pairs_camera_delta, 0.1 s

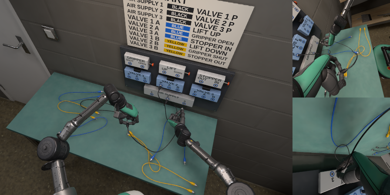R 197 86 1154, 35 -75 56, -55 32 77, 4, tips 14 37 125, 24 55 126, 6 56 125, -10 42 57, -22 42 52. L -94 131 1003, -27 70 66, -94 -5 -33, 0, tips 18 -36 106, 20 -57 108, 7 -45 63, -10 -43 56, -22 -42 50. Base. Camera 1104, -1 -59 -80

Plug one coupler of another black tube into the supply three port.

R: position x=+0 y=+0 z=-1 grip=-4 thumb thumb_x=+1 thumb_y=+11 thumb_z=-3 index index_x=-1 index_y=-6 index_z=-3 middle middle_x=+0 middle_y=-5 middle_z=-2 ring ring_x=+0 ring_y=+0 ring_z=+0 little little_x=+0 little_y=+0 little_z=+0 | L: position x=+0 y=+0 z=+0 rotation rx=+0.0 ry=-0.1 rz=-0.1 grip=-1 thumb thumb_x=+1 thumb_y=-7 thumb_z=-4 index index_x=+1 index_y=+9 index_z=-5 middle middle_x=+0 middle_y=+0 middle_z=+0 ring ring_x=+0 ring_y=+1 ring_z=+0 little little_x=+1 little_y=+0 little_z=+0 | base forward=+0 left=+0 turn_left=+0.0
